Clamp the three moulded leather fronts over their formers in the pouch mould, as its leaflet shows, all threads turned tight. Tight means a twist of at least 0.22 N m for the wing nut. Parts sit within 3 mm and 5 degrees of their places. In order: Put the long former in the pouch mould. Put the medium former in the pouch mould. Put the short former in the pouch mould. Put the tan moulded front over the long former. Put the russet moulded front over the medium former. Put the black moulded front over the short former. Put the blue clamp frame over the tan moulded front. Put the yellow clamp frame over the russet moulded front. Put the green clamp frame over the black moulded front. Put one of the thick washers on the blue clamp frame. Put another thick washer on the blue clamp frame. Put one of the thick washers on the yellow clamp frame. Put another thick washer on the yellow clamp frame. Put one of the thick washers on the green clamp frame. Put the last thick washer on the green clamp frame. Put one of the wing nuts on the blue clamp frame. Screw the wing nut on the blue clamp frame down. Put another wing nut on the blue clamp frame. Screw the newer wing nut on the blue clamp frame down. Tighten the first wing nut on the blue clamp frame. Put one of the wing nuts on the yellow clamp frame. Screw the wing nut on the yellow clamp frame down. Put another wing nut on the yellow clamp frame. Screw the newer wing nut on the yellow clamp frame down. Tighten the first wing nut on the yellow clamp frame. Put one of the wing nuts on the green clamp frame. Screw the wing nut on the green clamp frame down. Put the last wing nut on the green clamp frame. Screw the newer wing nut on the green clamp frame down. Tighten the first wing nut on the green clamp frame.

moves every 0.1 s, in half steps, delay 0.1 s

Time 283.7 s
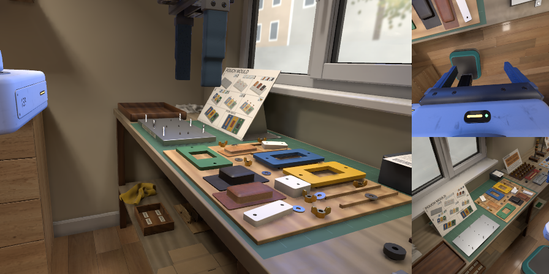C514 R494509340500600500531500405110e435382361

hold
B503500504
B510500513
B519501529
B528501545
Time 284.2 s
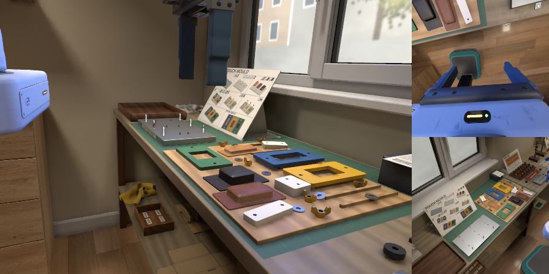C514 R497509342500600500532500405110e437382362

R503502505 B536502560
R501500503 B542503573
B545503581
R501500503 B545504584
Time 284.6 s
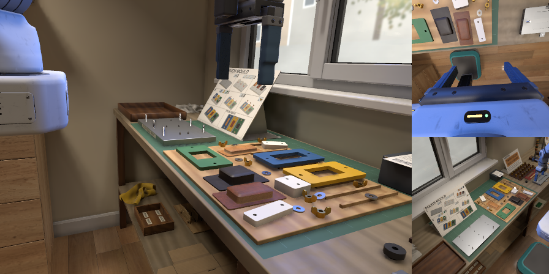C514 R514509364500600500543500410110e450382374

B543505584
B539508576
B533509561
B523510543
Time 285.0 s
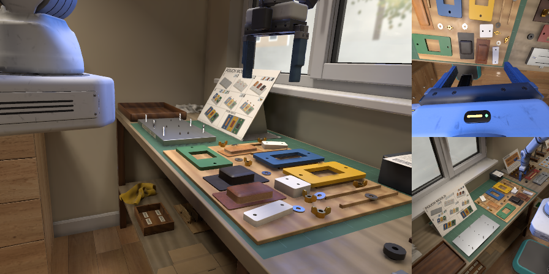C514 R530509391500600500558500418110e467382393

R496498495 B513512516
R497498495
hold
hold
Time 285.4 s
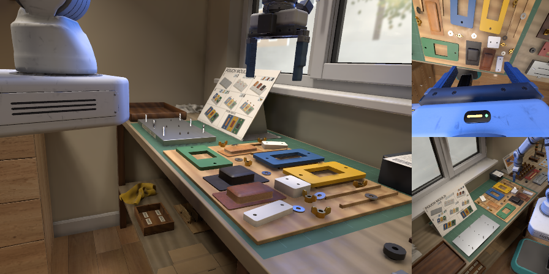C514 R535509405500600500565500424110e472382401

hold
R500500500
hold
hold
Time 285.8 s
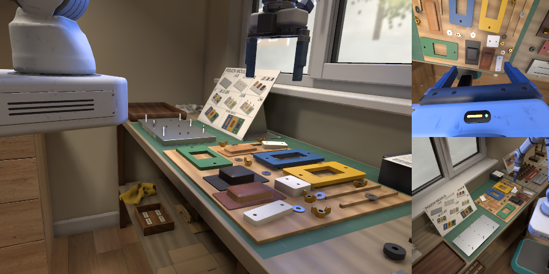C514 R534509403500600500564500423110e471382400

hold
R499526479500502500460 B500500500
R497552455500504500460
R493572434500504500460
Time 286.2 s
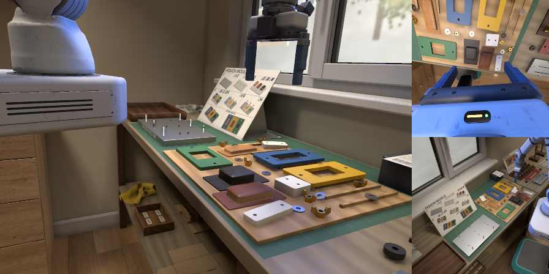C514 R533513399500600500564500423108e472383399

R498580430500504500460
R497586429500504500460
R495584425500506500464
R495584425498506499500
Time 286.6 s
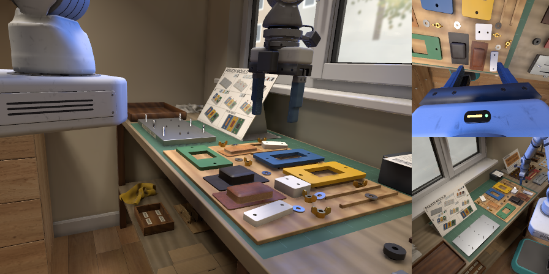C514 R533528387499600501561501421077e484390392

R497588432498504499500
R496592439500504500500
R496594446500506500500
R497586465
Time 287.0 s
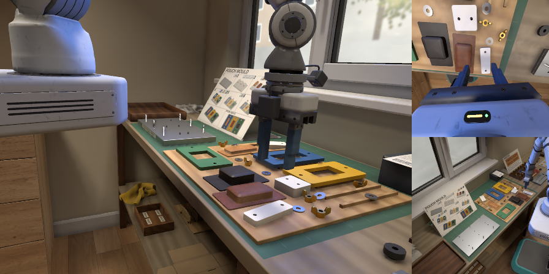C514 R532549371499600501558501419050e496402381

R499568482498502499500
R499538494
hold
R500500500
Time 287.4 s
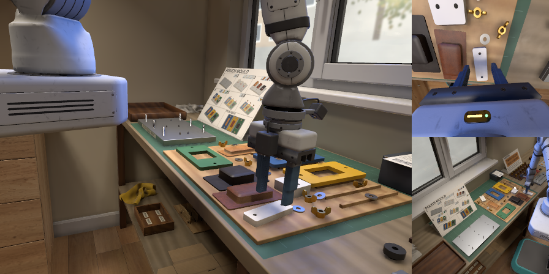C514 R531561368499600500557501418050e504413376

hold
R500502500
R494514495
R489528491
